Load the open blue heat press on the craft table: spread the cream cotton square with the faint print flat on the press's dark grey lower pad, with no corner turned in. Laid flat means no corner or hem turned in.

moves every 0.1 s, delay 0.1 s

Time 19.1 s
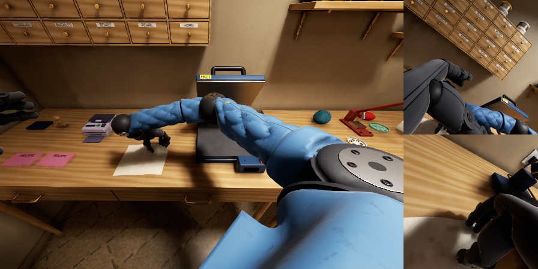C540 R448621368500600500557500582041t517518623i526575624m506575625r485575621e510556342 L420536298590515541538518409096t517513622i529394624m506393625r482393621e397592205

R501499499
hold
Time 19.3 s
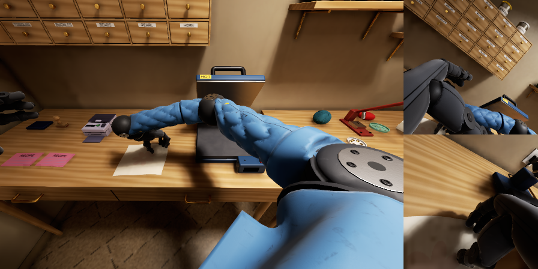C540 R448621368500600500557500582041t517518623i526575624m506575625r485575621e510556342 L420536298590515541538518409096t517513622i529394624m506393625r482393621e397592205

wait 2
R501498499
R502497499
hold
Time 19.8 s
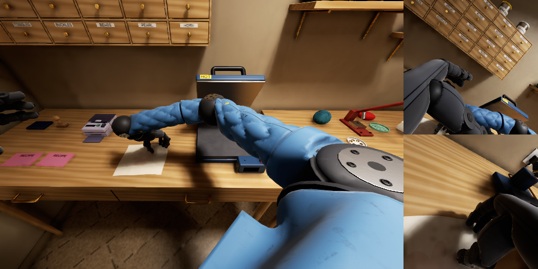C540 R448621368500600500557500582041t517518623i526575624m506575625r485575621e510556342 L420536298590515541538518409096t517513622i529394624m506393625r482393621e397592205

hold
hold
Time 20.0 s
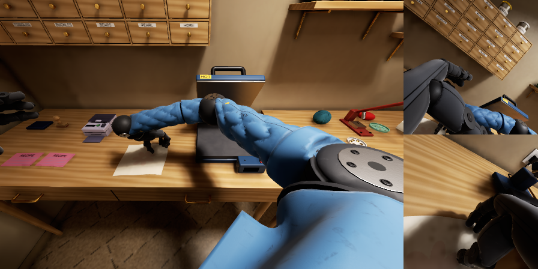C540 R448621368500600500557500582041t517518623i526575624m506575625r485575621e510556342 L420536298590515541538518409096t517513622i529394624m506393625r482393621e397592205

R502500500
R504503501
R505506501
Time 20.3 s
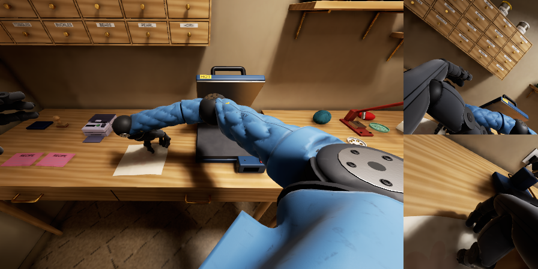C540 R448622368500600500557500582041t517518623i526575624m506575625r485575621e511556342 L420536298590515541538518409096t517513622i529394624m506393625r482393621e397592205

R503506501
R502503500
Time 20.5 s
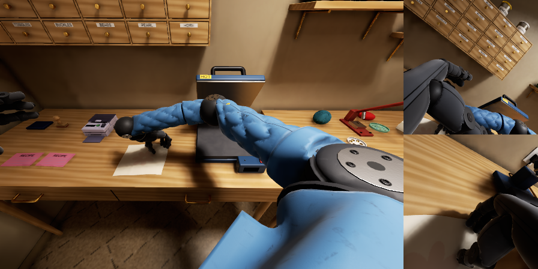C540 R449623369500600500557500582041t517518623i526575624m506575625r485575621e511557342 L420536298590515541538518409096t517513622i529394624m506393625r482393621e397592205

R501500499
R501501499
hold
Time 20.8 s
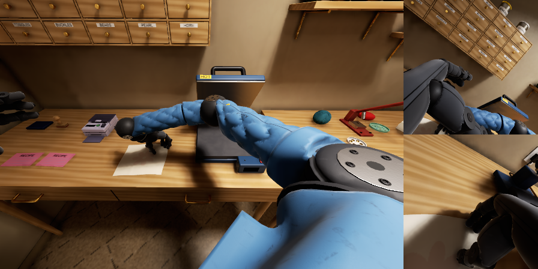C540 R449624369500600500557500582041t517518623i526575624m506575625r485575621e511557342 L420536298590515541538518409096t517513622i529394624m506393625r482393621e397592205

hold
R501501499t500501500
R505501499500502500500
R511501499500506500500
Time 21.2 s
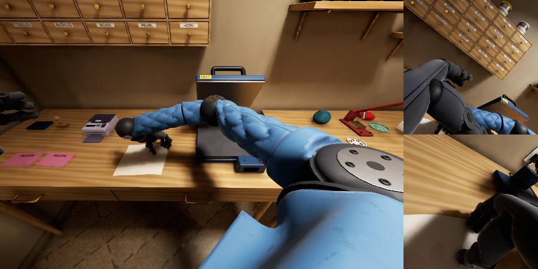C540 R449624369500600500557500582041t517518623i526575624m506575624r485575621e511557342 L420536298590515541538518409096t517513622i529394624m506393625r482393621e397592205

R518501500500511500500
R524501500500514500500
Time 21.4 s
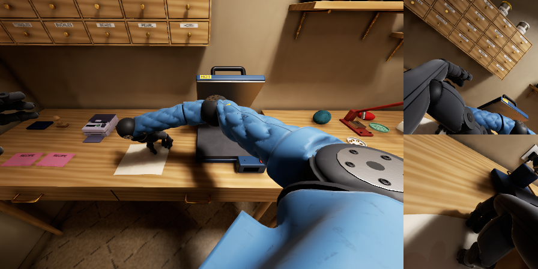C540 R451624369500600500560500580040t517518623i526575624m506574624r485575621e512557343 L420537298590515541538518409096t517513622i529394624m506393625r482393621e397592205

R527502500499516499500
R528502500499517499500
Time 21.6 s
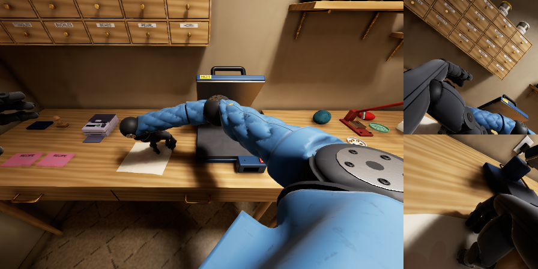C540 R456624369500600501568500573040t517518623i526575624m506574624r485575621e515558344 L420536298590515541538518409096t517513622i529394624m506393625r482393621e397592205

R529502500500517500500m500502500
R529502500500517500500
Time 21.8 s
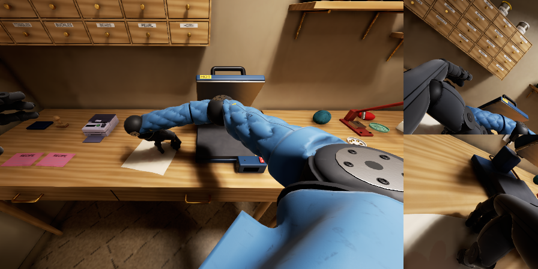C540 R461624369500600500577500564040t517518623i526575624m506574624r485575621e518558345 L420536298590515541538518409096t517513622i529394624m506393625r482393621e397592205

R526502500500516499500
R523502500500514499500i500500501
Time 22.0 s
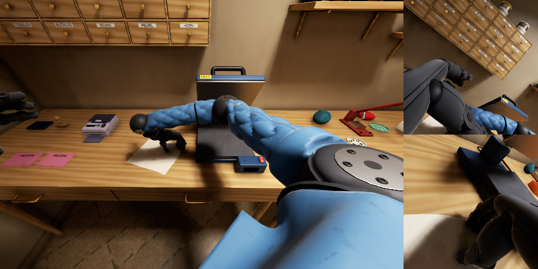C540 R467624370499600500584500554040t517518623i526575624m506575624r485575621e521559346 L420536298590515541538518409096t517513622i529394624m506393625r482393621e397592205

R519502500499511499500t499502501m500501501
R515502500499508499500r500498500
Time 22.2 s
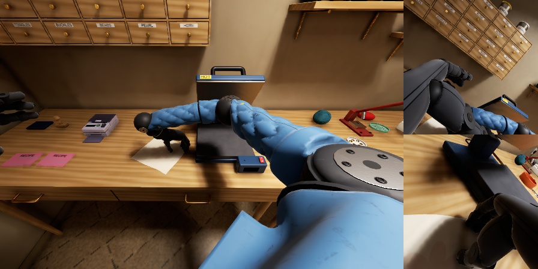C540 R472624370500600500590500544041t517518623i526575624m506575624r485575621e524560347 L420536298590515541538518409096t517513622i529394624m506393625r482393621e397592205

R510502499500505499500t500505500i500495500m500496500r500495500
Rt501507500i499494500m500495500r500495500
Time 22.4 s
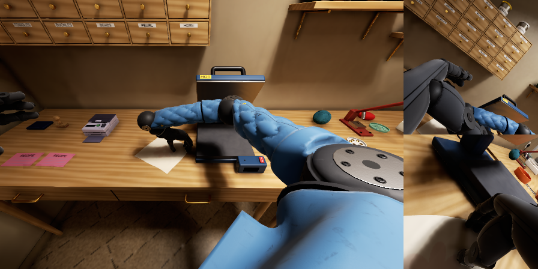C540 R475624370500600500592500539040t516518624i526574625m506576625r485575621e526560348 L420536298590515541538518409096t517513622i529394624m506393625r482393621e397592205

R503502499i499494500m500495500r500495500
Rt501507500i499494500m500495500r500494500
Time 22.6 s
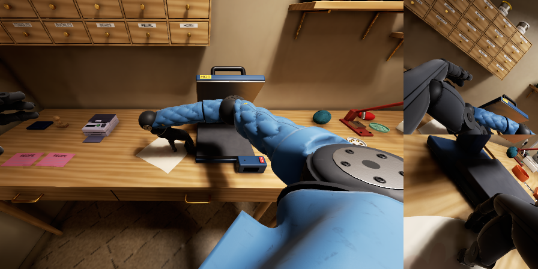C540 R476624370500600500593500537036t516519624i526570625m506573625r485571621e526560348 L420536298590515541538518409096t517513622i529394624m506393625r482393621e397592205

Rt500507499i499494500m500495500r500495500
Rt500508499i499493500m500495500r500494500
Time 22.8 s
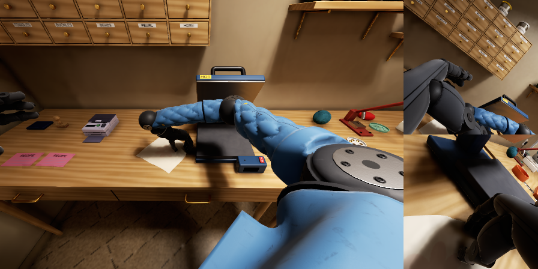C540 R476624370500600500593500537031t517521624i525567625m506570625r486568621e526560348 L420536298590515541538518409096t517513622i529394624m506393625r482393621e397592205

Ri499493500m500495500r501494500
Rt500505500i499493500m500495500r501494500
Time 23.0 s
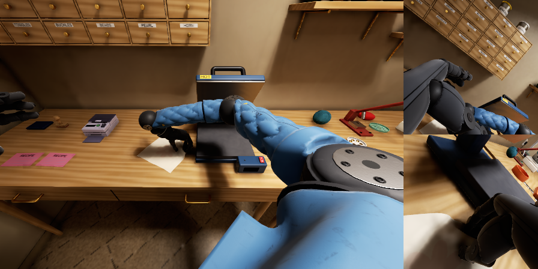C540 R476624370500600500593500537023t516525624i525563625m506567625r486565621e526560348 L420536298590515541538518409096t517513622i529394624m506393625r482393621e397592205

Rt500504500i499493499m500495500r501494500
Rt500504500i499492499m500495500r501494500
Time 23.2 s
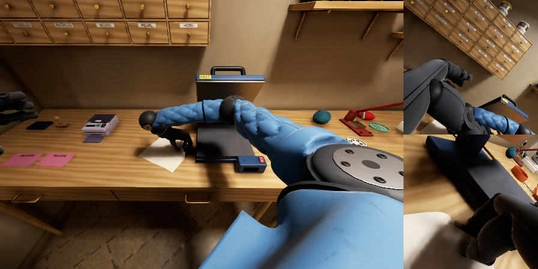C540 R476624370501600500593499537016t517529624i525559625m506564625r486561621e526560348 L420536298590515541538518409096t517513622i529394624m506393625r482393621e396592205

Rt500505500i499493500m500495500r501494500
Rt500505500i500495500m500495500r501494500
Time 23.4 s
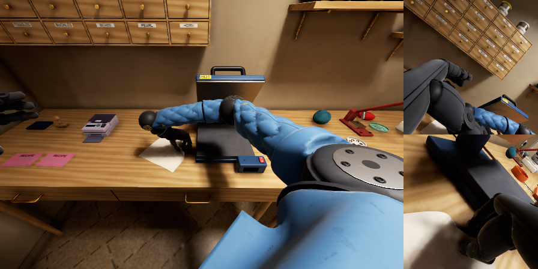C540 R476624370501600500593499537010t516531624i524555625m506560625r487557621e526560348 L420536298590515541538518409096t517513622i529394624m506393625r482393621e397592205

Rt500506500i500495499m500494500r501494499
Rt500507500m500494500r501494499
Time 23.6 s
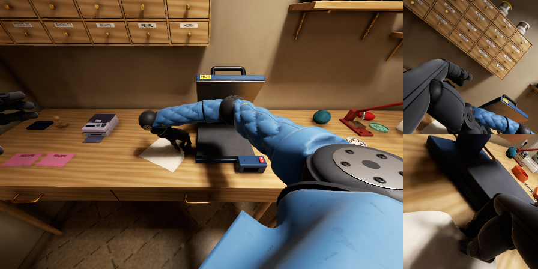C540 R476624370500600500593500537006t517532624i524551625m506557625r487554622e526560348 L420536298590515541538518409096t517513622i529394624m506393625r482393621e397592205

Rt500507499m500494499
Rt500508499m500494499
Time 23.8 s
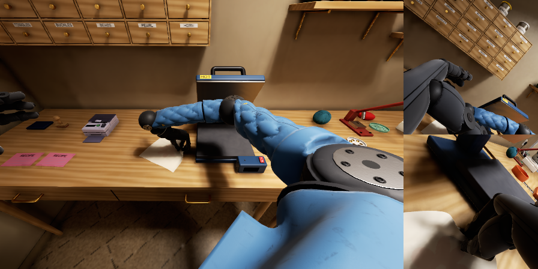C540 R476624370500600500593500537001t516534624i524549625m506554625r487550621e526560348 L420536298590515541538518409096t517513622i529394624m506393625r482393621e397592205

Rt501507499i500499500m500497500
Rt502513496i500495498m500499499
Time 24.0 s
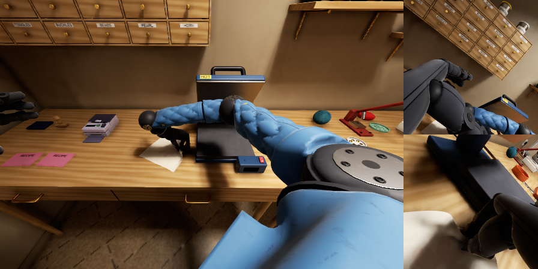C540 R476624370500600500593500537000t516536624i524550625m506550624r487548621e526560348 L420536298590515541538518409096t517513622i529394624m506393625r482393621e397592205

Rt503521493i499489496m500496498
Rt503526490i499486494m500494497
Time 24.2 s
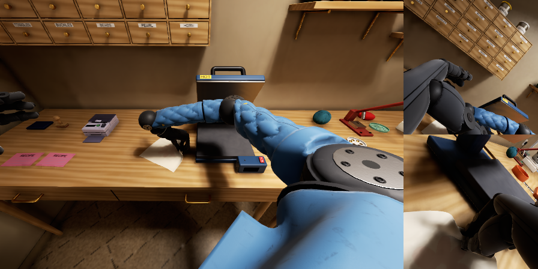C540 R476624370500600500593500537000t516536625i524550625m506550625r487548621e526560348 L420536298590515541538518409096t517513622i529394624m506393625r482393621e397592205

Rm500494497
hold
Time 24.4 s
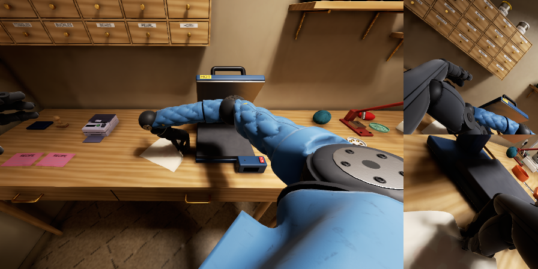C540 R476624370500600500593500537000t516537624i524549625m506550624r487548621e526560348 L420536298590515541538518409096t517513622i529394624m506393625r482393621e397592205

hold
hold
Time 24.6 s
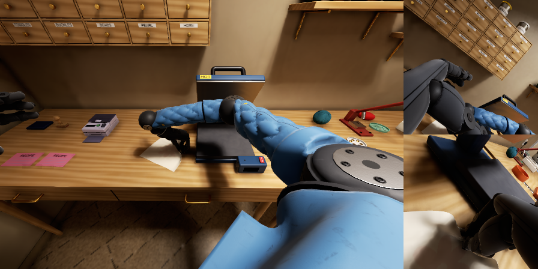C540 R476624370500600500593500537000t516537624i524549625m506549624r487548621e526560348 L420536298590515541538518409096t517513622i529394624m506393625r482393621e397592205

hold
R501498499500500500500
R502492499500500499500e496493500
R503485499501501497500e494486501
